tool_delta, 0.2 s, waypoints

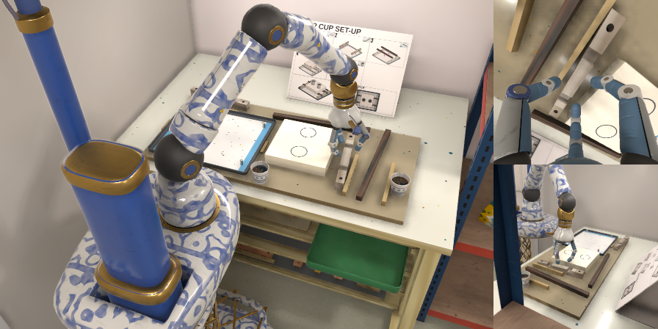R 253 912 1067, 11 99 -4, -95 12 30, 53, tips 0 -34 147, 30 17 147, -30 17 147. Base. Camera 995, -3 67 74, 100 4 0

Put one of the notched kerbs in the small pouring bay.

R499500503500499500501t500500500i501500500m499500500 B500500500
